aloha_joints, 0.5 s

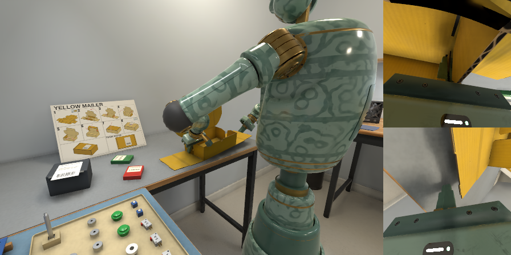R joints 64 74 -107 109 98 -12 38, 385 -285 26, 39 54 -74, 17 75 64, 0. L joints 54 40 -86 107 48 -68 86, 460 121 24, 47 -22 -86, 23 97 -12, 2. Torso joints 418. Base. Camera -108 780 374, 62 -74 -25, -77 -64 -1
[0.945, 0.698, -1.500, 1.867, 0.839, -1.192, 1.502, 0.02, 1.109, 1.293, -1.872, 1.896, 1.705, -0.206, 0.655, 0.00, 0.418, 0.000, 0.000, 0.000]

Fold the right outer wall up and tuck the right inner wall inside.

[0.940, 0.700, -1.498, 1.867, 0.828, -1.180, 1.502, 0.00, 1.114, 1.280, -1.885, 1.896, 1.632, -0.198, 0.726, 0.00, 0.418, 0.000, 0.000, 0.000]
